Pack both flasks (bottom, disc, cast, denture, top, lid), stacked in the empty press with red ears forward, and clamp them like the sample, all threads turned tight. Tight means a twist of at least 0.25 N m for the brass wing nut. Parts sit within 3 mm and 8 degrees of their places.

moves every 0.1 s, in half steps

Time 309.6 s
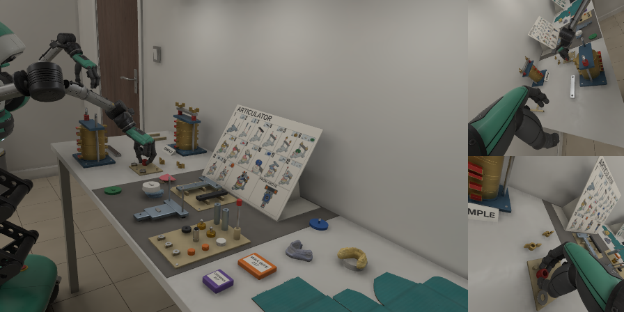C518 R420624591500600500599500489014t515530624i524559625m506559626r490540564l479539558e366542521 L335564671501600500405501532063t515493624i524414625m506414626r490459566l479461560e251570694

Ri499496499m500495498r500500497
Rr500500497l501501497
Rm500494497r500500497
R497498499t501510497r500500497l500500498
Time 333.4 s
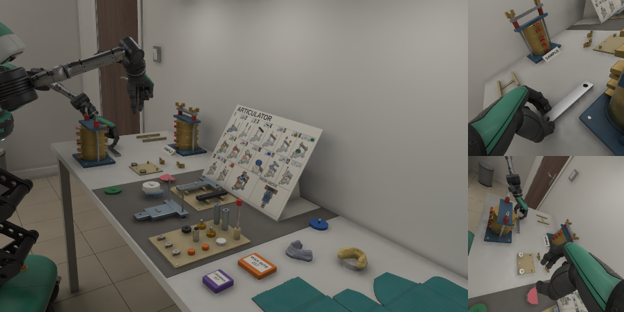C518 R422566554499600500498500600032t515523625i524570626m506570625r490540566l478539559e360543488 L367625644510597477407501464019t515471624i523434625m506438625r490460562l479461557e271565697

Lt501485496r500500497
Lr500500497l500500498
Lr500500497l500500498
L499502503
L498502505500502500500r500499498l500499498
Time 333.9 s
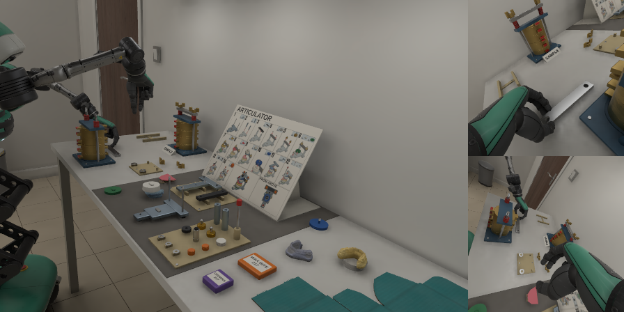C518 R422566554499600500498500600032t515523625i524570626m506570625r490540566l478539559e360543488 L367625644510597477407501464019t515471624i523435625m506438625r490460559l479460553e270565697

L499502512500506500500
L499502516500508500500
L499502525500512500500r499499499l500499499
L498502532500516500500
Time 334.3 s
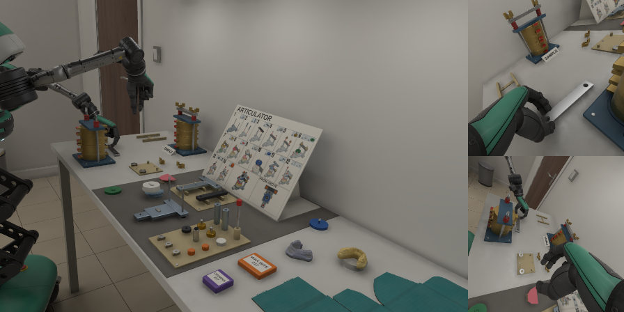C518 R422566554499600500498500600032t515523625i524570626m506570625r490540566l478539559e360543488 L366625647508597476405501470019t516471624i523435625m507438625r490459557l478459552e267566697

L499502538500518500500
L499502543500518500500t499485495r500499499
L498504546500518500500
L498504550500518500500
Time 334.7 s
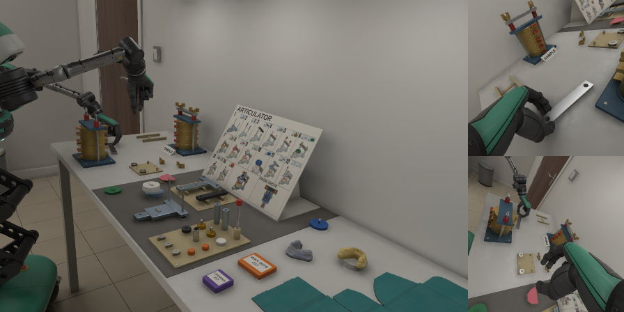C518 R422566554499600500498500600032t515523625i524570626m506570625r490540566l478539559e360543488 L366625655505597475402501483019t516471624i523435625m507438625r490458556l478458551e262566696

L496504555500518500500
L495506558500518500500
L497506557500516500500
L498506550500512500500
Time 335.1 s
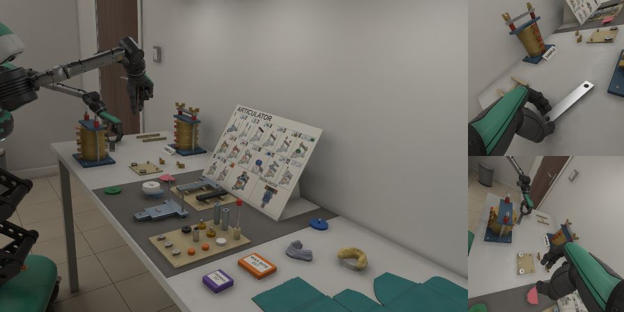C518 R422566554499600500498500600032t515523625i524570626m506570625r490540566l478539559e360543488 L365625666502597475400501495019t516471624i523435625m507438625r490458556l478458551e258567696

L498508541500508500500
L498508532501506502500
L498508523501504502500
L498508519
